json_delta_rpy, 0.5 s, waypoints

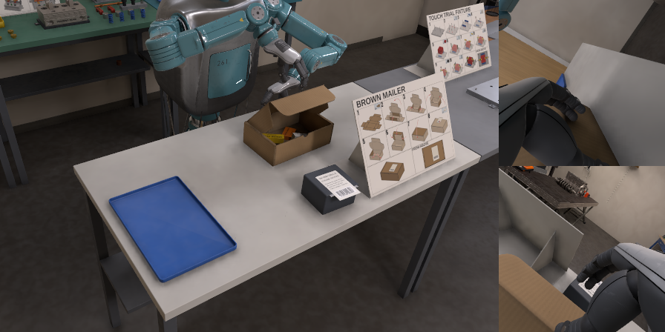R 549 -90 264, 15 20 -97, 99 2 16, 61, tips 15 9 124, 21 84 125, 4 85 125. L 420 -20 65, 18 -28 -94, 22 95 -24, 73, tips 15 -3 124, 21 -91 125, 4 -91 125. Base. Camera 1386 -1089 905, -57 56 -60, 67 74 6

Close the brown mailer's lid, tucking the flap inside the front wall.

{"right": {"position": {"x": -3.1, "y": 18.1, "z": 0.4}, "rotation": {"roll": 0.4, "pitch": 1.0, "yaw": -7.6}, "grip": 0.64, "thumb": {"thumb_x": 0.1, "thumb_y": -0.5, "thumb_z": 0.0}, "index": {"index_x": 0.0, "index_y": -0.2, "index_z": 0.1}, "middle": {"middle_x": 0.0, "middle_y": 0.2, "middle_z": -0.3}}, "left": {"position": {"x": 0.1, "y": 0.1, "z": -0.2}, "thumb": {"thumb_x": -0.1, "thumb_y": -0.1, "thumb_z": 0.0}, "index": {"index_x": -0.1, "index_y": -0.2, "index_z": -0.2}, "middle": {"middle_x": -0.6, "middle_y": 0.4, "middle_z": 0.0}}, "base": {"forward": 0.1, "left": -0.3, "turn_left": 0.0}}
